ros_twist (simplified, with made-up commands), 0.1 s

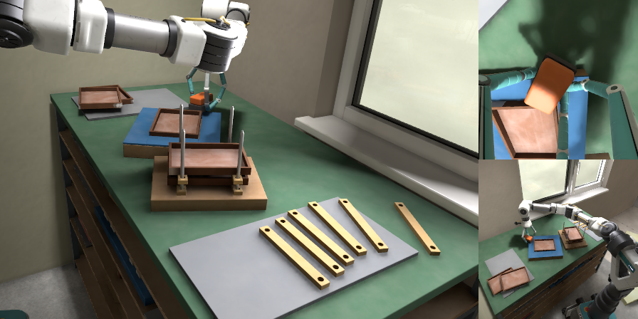R 504 -596 860, -4 6 -100, -66 -75 -2, 35, tips 0 -42 199, 4 14 194, -4 15 194. Base. Camera -730 -481 1290, 88 -17 -44, -15 -98 8

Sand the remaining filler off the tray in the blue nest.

twist: {linear: {x: 0.006, y: 0.097, z: -0.013}, angular: {x: 0.00, y: 0.00, z: 0.00}}
gripper: {position: 0.020}
thumb: {thumb_x: 0.000, thumb_y: 0.000, thumb_z: 0.000}
index: {index_x: 0.000, index_y: 0.000, index_z: 0.000}
middle: {middle_x: 0.000, middle_y: 0.000, middle_z: 0.000}
cmd_vel: {linear: {x: 0.000, y: 0.000}, angular: {z: 0.00}}
